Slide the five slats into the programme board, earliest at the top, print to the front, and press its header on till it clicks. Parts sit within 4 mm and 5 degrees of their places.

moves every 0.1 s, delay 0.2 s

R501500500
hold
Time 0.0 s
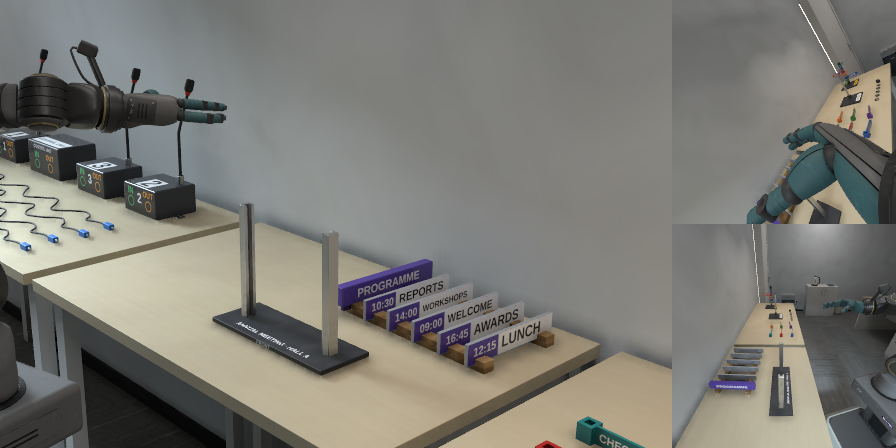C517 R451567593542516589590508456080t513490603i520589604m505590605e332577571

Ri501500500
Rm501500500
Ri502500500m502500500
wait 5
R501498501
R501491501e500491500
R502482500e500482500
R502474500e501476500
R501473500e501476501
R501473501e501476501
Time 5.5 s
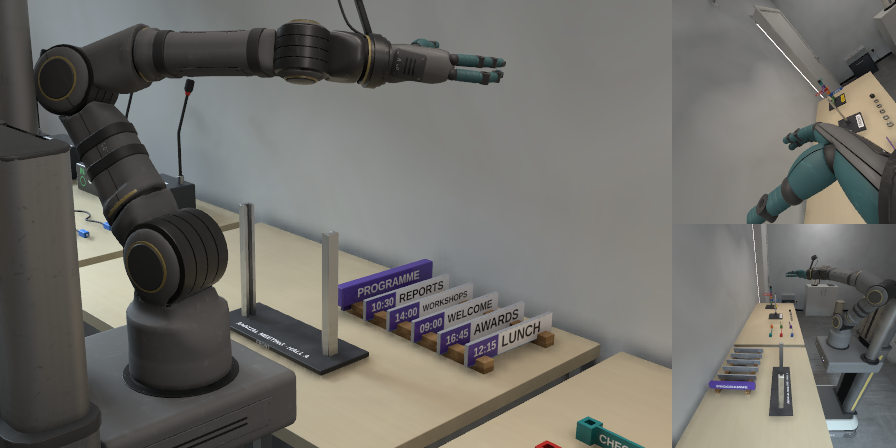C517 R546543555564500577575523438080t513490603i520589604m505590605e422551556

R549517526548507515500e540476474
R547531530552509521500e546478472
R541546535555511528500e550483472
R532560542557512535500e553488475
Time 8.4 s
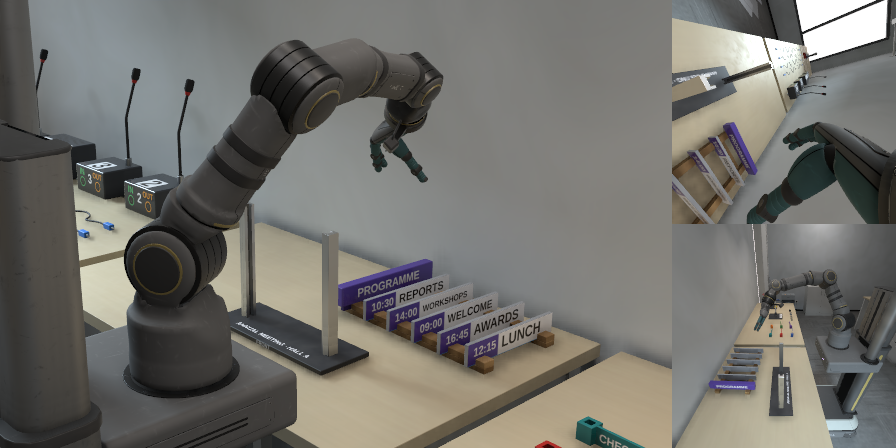C517 R531599629536587532435499576080t513491604i520587605m505588605e493549529

R536517505t500511500i500489500m500488500
R536519505t500512500i500489500m500488500
R535521505t500512500i500489500m500488500
R534523505t500511500i500488500m500488500
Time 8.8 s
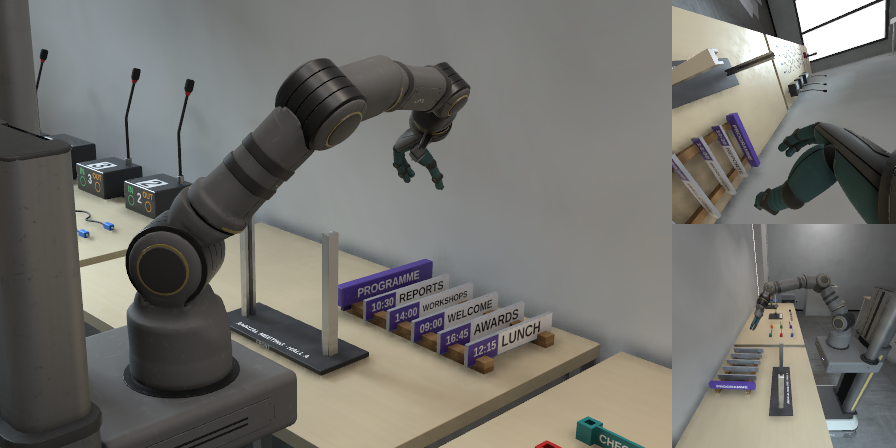C517 R541603631535588533435498576053t513506605i520570606m505573605e501555533

R531525505t500510500i500494500m500489500
R529527504t500505500i500495500m500495500
R526530504t500504500m500496500
R524532503t500501500m500499500
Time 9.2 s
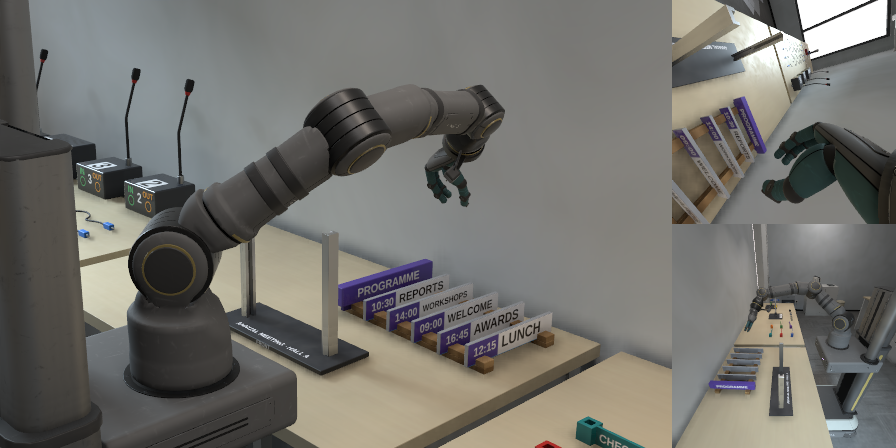C517 R554612633535588533435498576027t513519605i520557606m505559605e508565538

R522534503t501509498i500495499m500495499
R519536502t500502500i500499500m500499500
R515537502
R511538502i500502500
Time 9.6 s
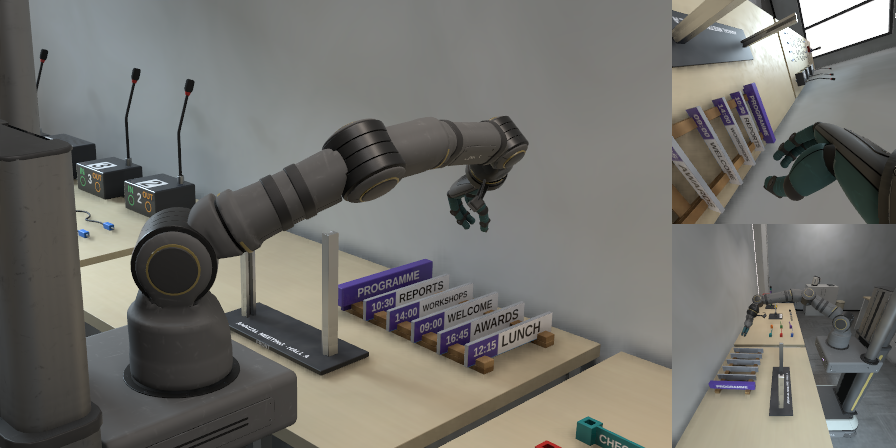C517 R564624634535588533435498576019t513523604i520554606m505555605e513576544

R508539501m500501500
R506538501
R503530500
R501521500
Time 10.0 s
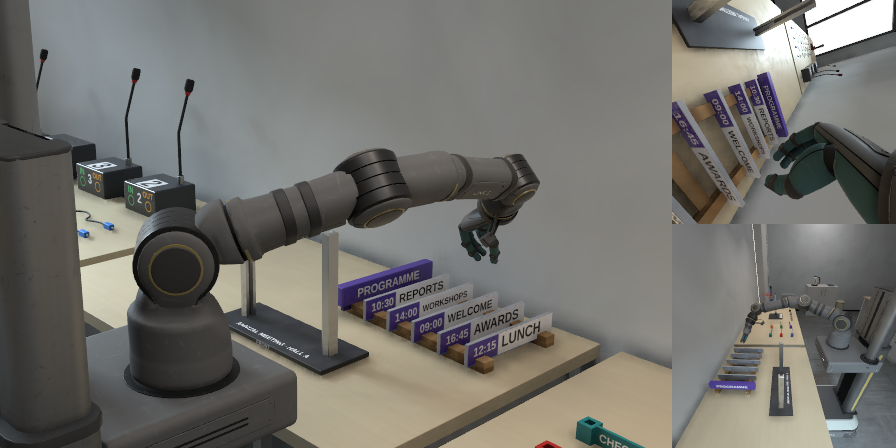C517 R568639635535588533435498576018t513524605i520554605m505554605e516585547

R501511499
hold
R500500500
hold
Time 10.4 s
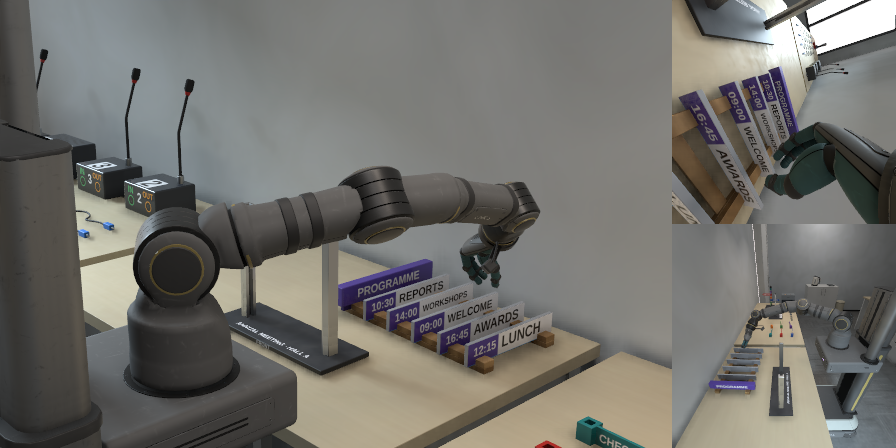C517 R569648635535588533435498576018t513524605i520555605m505555605e517590548

hold
R499504500
R498511500500501500500
R496523499
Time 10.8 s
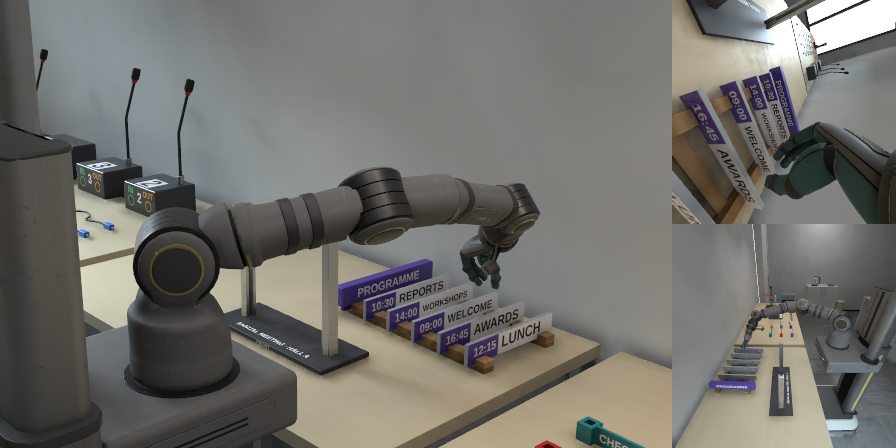C517 R569649635535588533435498576018t513524605i520555605m505555605e517591548

R495533499500502499500
R495539500
R496538500t500504500i500497500m500497500
R498530500t500506500i500495500m500495500
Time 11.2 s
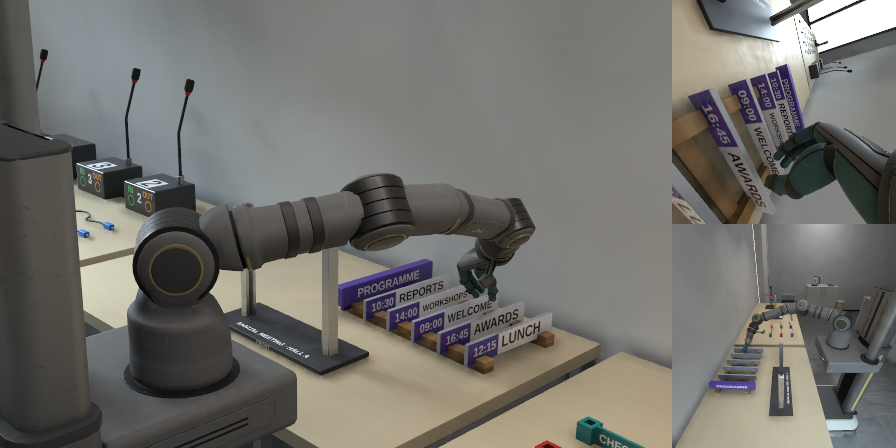C517 R568656635536588532436498577018t513524605i520555605m505555605e517593548

R499520500t500506500i500495500m500495500
R500510500t500506500i500495500m500495500
Rt500505500i500495500m500495500
Rt500500499i500495500m500495500
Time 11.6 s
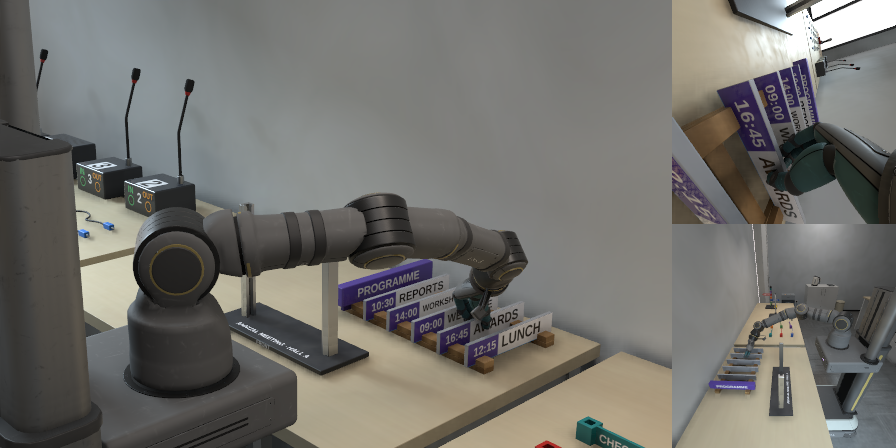C517 R567668635537587532436499577010t513528605i520551605m505551605e518600548

Ri500494500
Rt501506498i500499499m500498499
Rt501512497i499498498m500498498
R500499499t502517495i498497497m500496497
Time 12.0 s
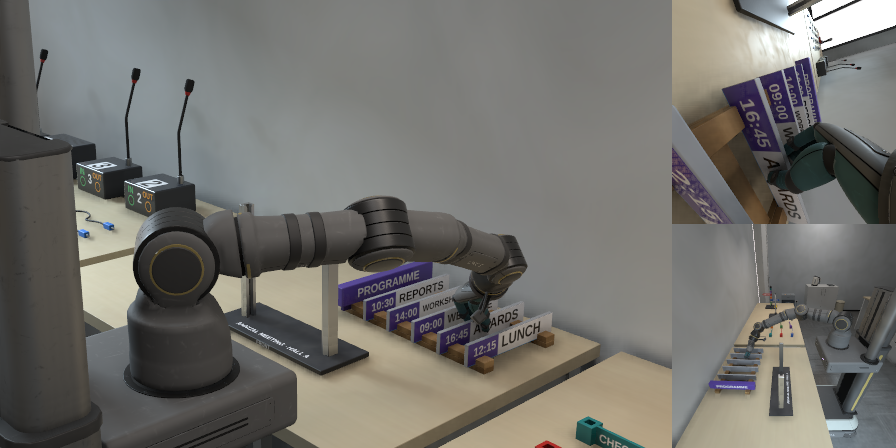C517 R567669635537587532436499577005t512529605i520547606m505547606e518600549

R500494500i498495498m499495497
R500486500501501500500i499494498m499494497
R500475501501506500500m499493497
R500466500501511500500t502513496
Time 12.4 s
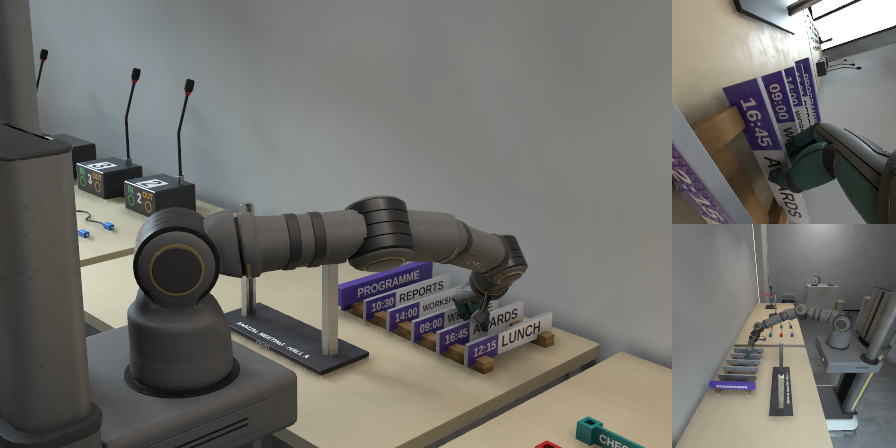C517 R567669635537587532436499577003t513531604i520547605m506547605e518600548

R499463500500514500500
R499464500500514500500
R499471500500511500500
R500480500501507500500
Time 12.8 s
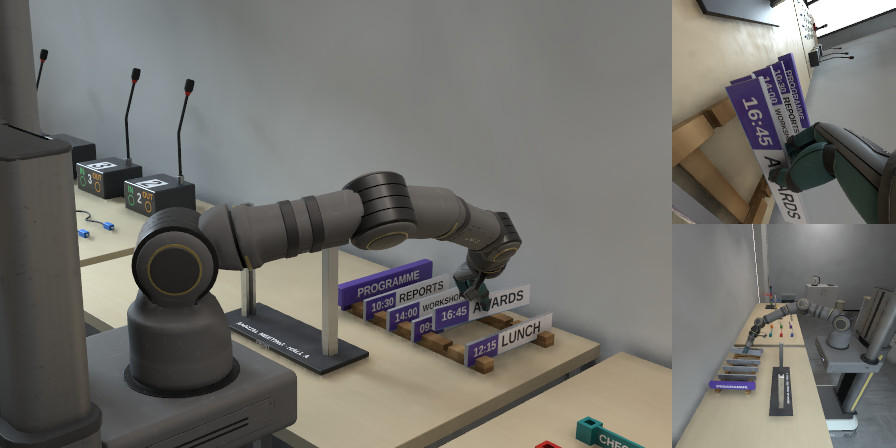C517 R567658635540587528446498584003t513531605i520547605m505547605e517589545

R500490500
R500496500500501500500
hold
hold
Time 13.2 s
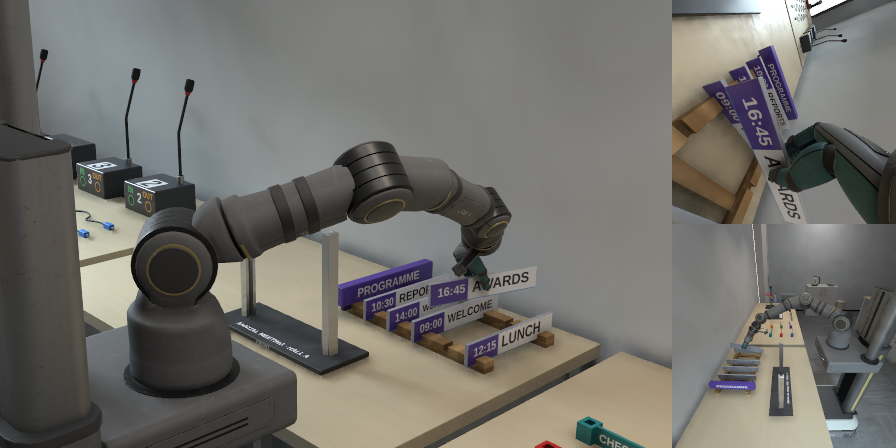C517 R567650635543587524455498589003t513531605i520547605m505547605e515581543

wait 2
R500493500500501500500
R500485500500502500500
R499472501500507500500
R498462501500512500500
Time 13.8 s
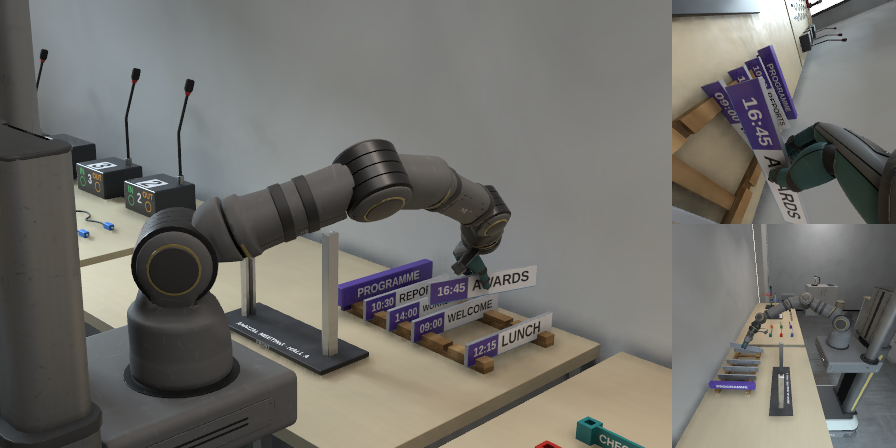C517 R567649635543587524456498590003t513531605i520547605m505547605e515580544

R495456502500517500500
R493454503500520500500
R490455504500521500500
R486455505500522500500
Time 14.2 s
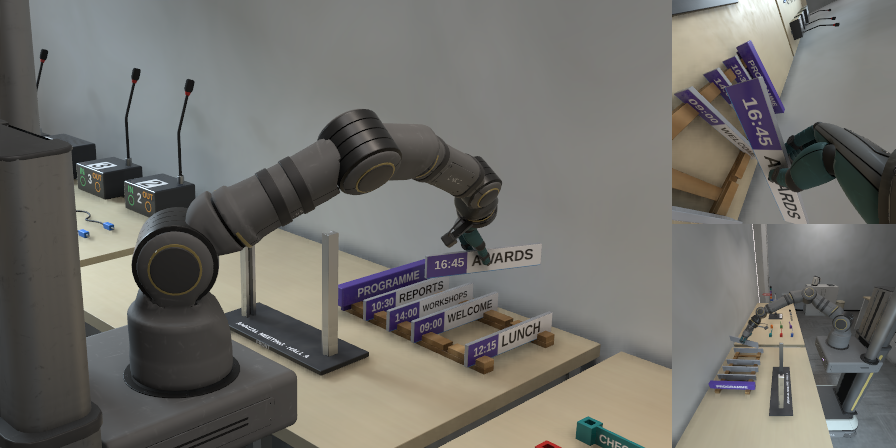C517 R566636635546587517468498595003t513531605i520547605m505547605e510569544

R482457506500522500500
R477460508500521500500
R471465510500521500500
R466471511500522500500
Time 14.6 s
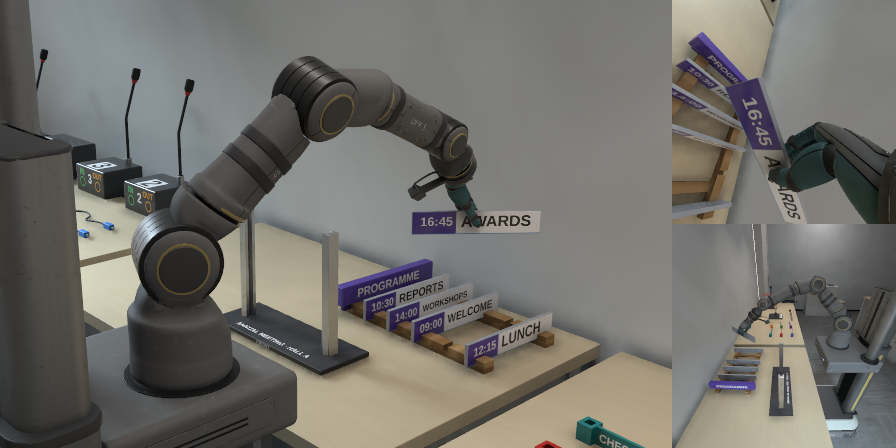C517 R561620637549587504496498600003t513531605i520547605m505547605e495554551

R461479513500522500500
R459487513500522500500
R457493513500522499500
R456497511500522499500
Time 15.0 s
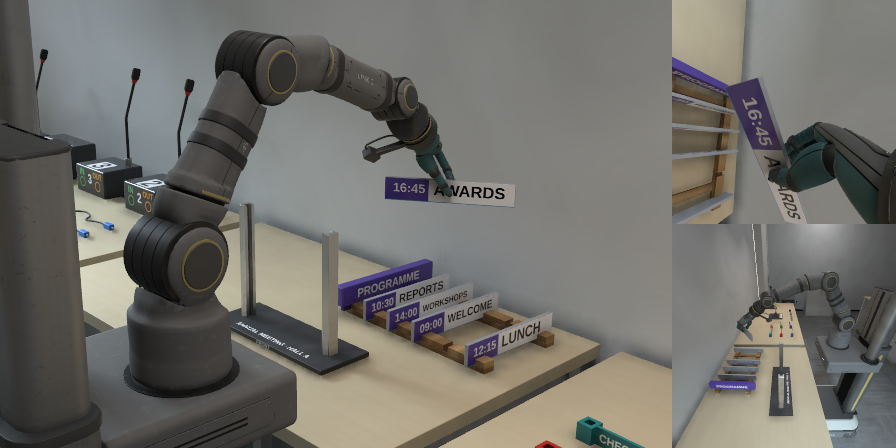C517 R549609640548587490524498597003t513531605i520547605m505547605e477547559

R454499509500522499500
R454499506500522500500
R454499503501522500500
R453500499501521500500
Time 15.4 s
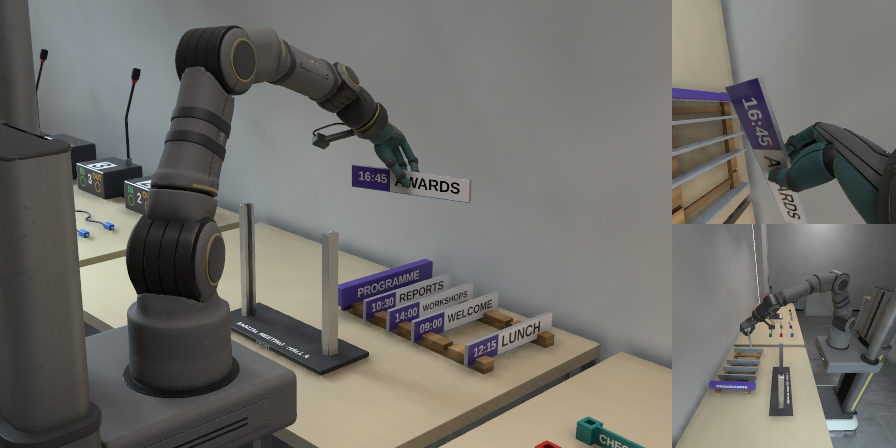C517 R532607644544587477550498587003t513531605i520547605m505547605e464546564

R448500495500516500500
R443500492499510500500
R441500489
R442501487
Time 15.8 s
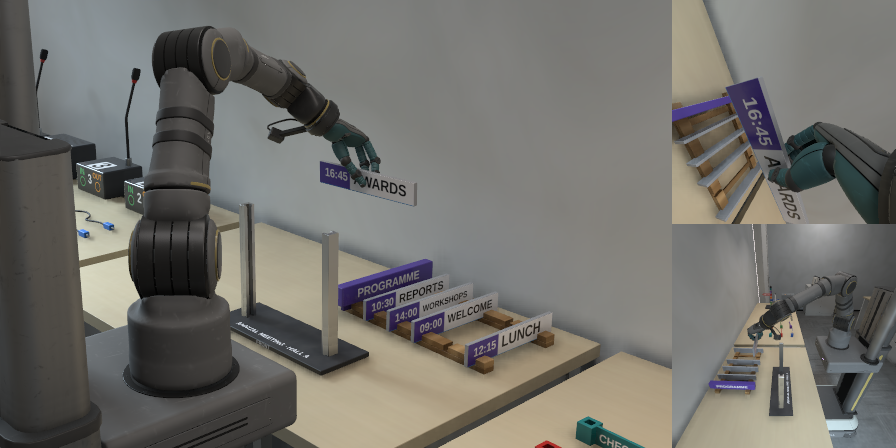C517 R513607644537587467571497570003t513531605i520547605m505547605e455547566

R446506486
R452510488
R468513492t500513496i498493498
R483513496
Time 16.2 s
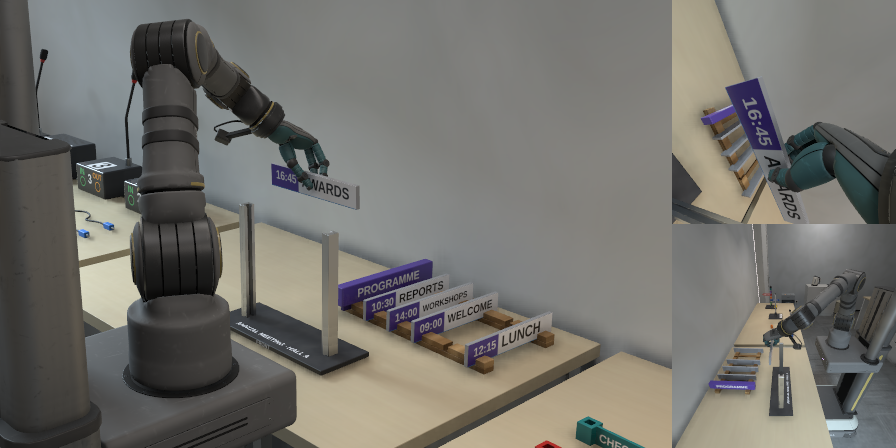C517 R491607640536586465573496568003t513531605i520547605m505547605e449544561

R494509498
hold
hold
hold
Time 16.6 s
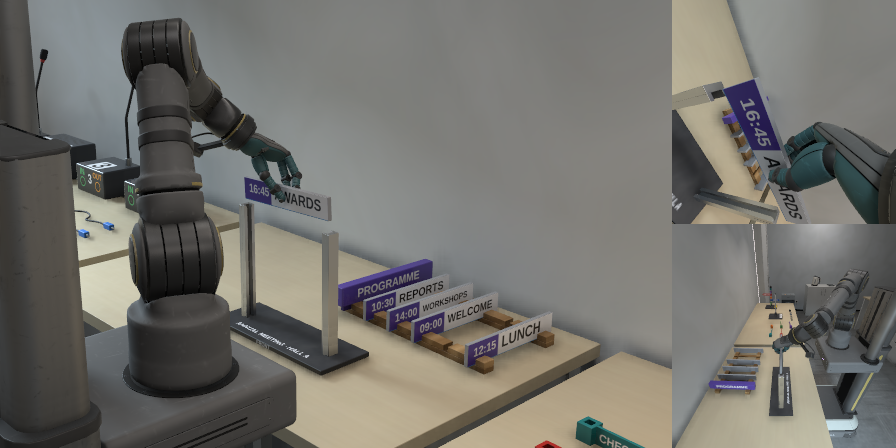C517 R482612638536586465573497568003t512531605i520547606m505547605e447544560

R502500499
R502501499
R503503498499501500500
R503505498
R502506499
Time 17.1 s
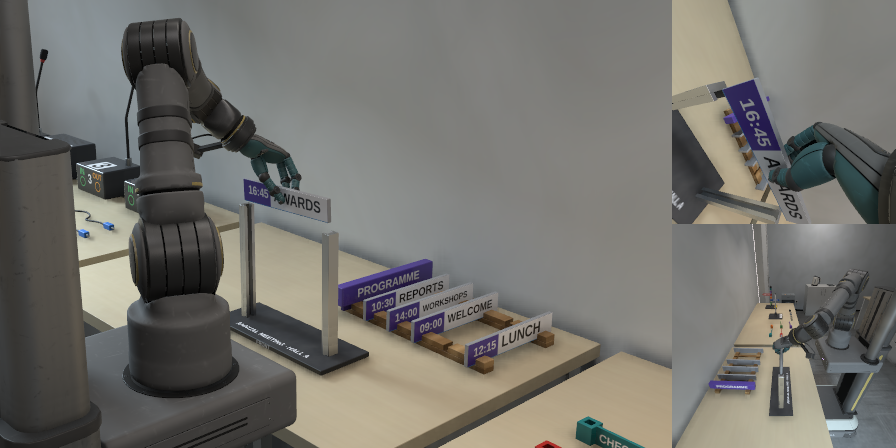C517 R482613637536586465573497568003t512531605i520547606m505547605e447544560

R501506500
R500506500
R500506501
R501505500500500501500
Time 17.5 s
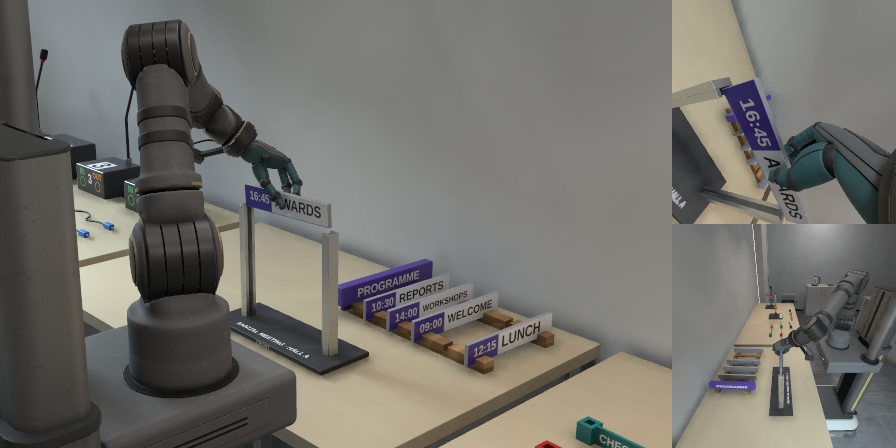C517 R482615637536586464574498567003t512531605i520547606m505547605e447544561

R501505500501500502500
R501505499
hold
hold
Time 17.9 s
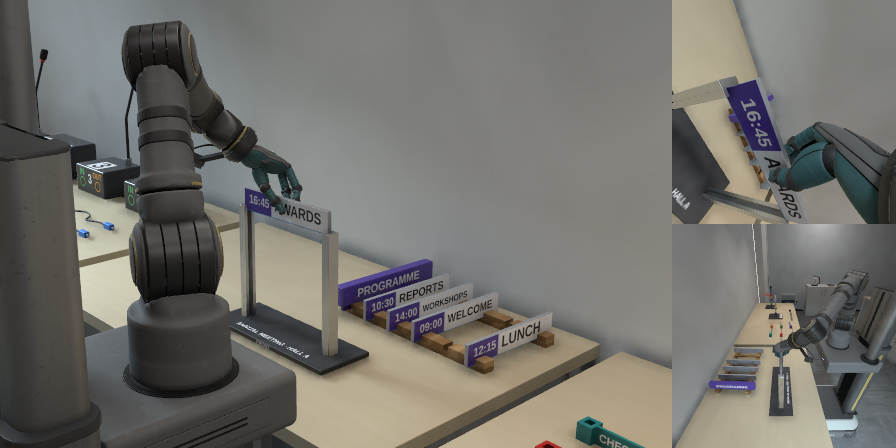C517 R482617637535586464574498567003t512531605i520547606m505547606e447545562

hold
R501503500500500499500
R501509499
R501517499500500499500
R501524500
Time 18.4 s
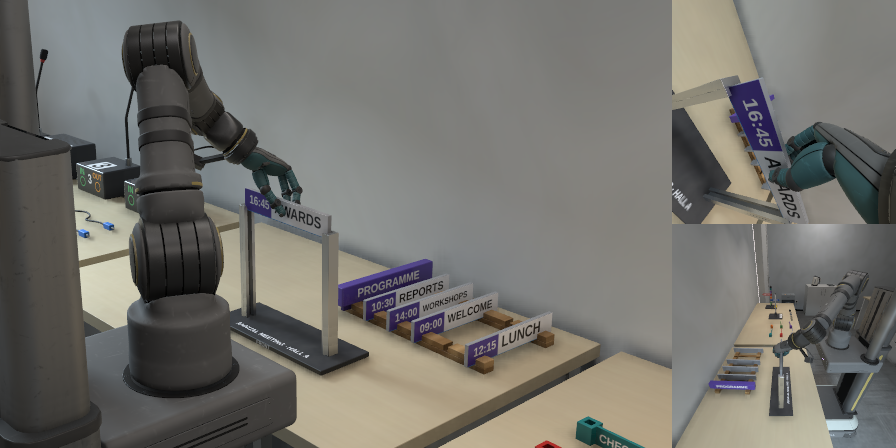C517 R482618637535587464574498567003t512531605i520547606m505547606e447545562

R501533500
R502541500
R501547499
R501549499
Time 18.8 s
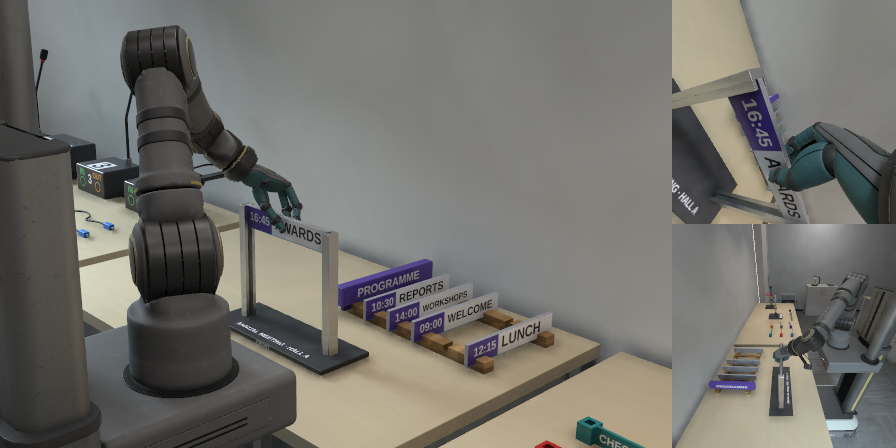C517 R482627637535586464574497567003t512531605i520547606m505547606e445547566

R501550499
R501549500t502513496i499493497
R501548500
R501545500501499500500
